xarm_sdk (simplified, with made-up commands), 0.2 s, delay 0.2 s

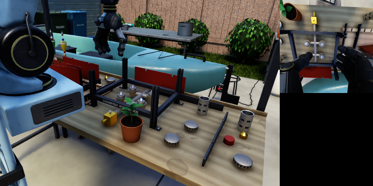R 504 177 314, 0 -1 -100, -23 97 -1, 77, tips 0 -57 176, 30 43 178, 0 43 178, -30 43 178. Base. Camera -96 -614 544, 65 63 -42, 71 -71 3
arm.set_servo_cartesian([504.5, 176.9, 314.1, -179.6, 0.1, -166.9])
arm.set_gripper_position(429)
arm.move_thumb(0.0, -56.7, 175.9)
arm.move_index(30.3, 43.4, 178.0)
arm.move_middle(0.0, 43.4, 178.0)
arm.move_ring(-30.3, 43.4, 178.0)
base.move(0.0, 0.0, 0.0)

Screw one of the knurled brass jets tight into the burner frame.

arm.set_servo_cartesian([455.9, 238.7, 295.8, -179.7, -0.3, -162.3])
arm.set_gripper_position(278)
arm.move_thumb(0.0, -40.2, 176.0)
arm.move_index(30.3, 31.0, 178.1)
arm.move_middle(0.0, 31.0, 178.1)
arm.move_ring(-30.3, 31.0, 178.1)
base.move(0.2, 0.0, 0.0)
